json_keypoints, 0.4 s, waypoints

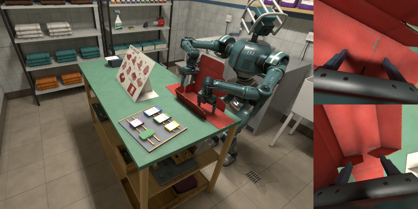R 496 -111 95, 12 2 -99, 99 -1 12, 76. L 497 109 17, -26 -6 -96, -22 98 0, 100. Base. Camera 1299 750 697, -44 -69 -57, -85 52 4
{"right": {"points": [481.1, -113.0, 213.9, 448.3, -110.8, 88.9, 543.5, -111.4, 100.8]}, "left": {"points": [527.9, 116.3, 132.5, 483.6, 167.2, 16.6, 510.2, 50.6, 17.0]}, "base": [0.0, 0.0, 0.000]}

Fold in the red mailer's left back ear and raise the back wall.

{"right": {"points": [492.5, -111.9, 192.7, 455.5, -111.4, 74.4, 517.4, -111.4, 71.3]}, "left": {"points": [527.5, 117.3, 118.3, 482.5, 167.6, 2.4, 508.0, 50.5, 3.6]}, "base": [-0.1, -0.1, 0.000]}
